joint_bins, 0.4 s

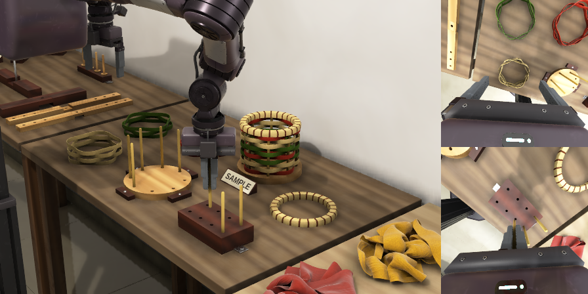R joints 76 77 -117 123 -55 -24 79, 287 -305 138, 1 0 -100, 77 -64 1, 6. L joints 100 67 -118 121 -71 -7 -23, 372 284 237, 0 0 -100, 26 -97 0, 110. Torso joints 900. Base. Camera -565 -1444 821, 56 73 -39, 79 -61 -1

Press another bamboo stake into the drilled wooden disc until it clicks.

137 69 136 123 105 132 190 0 129 129 128 129 127 128 129 255 127 128 128 128
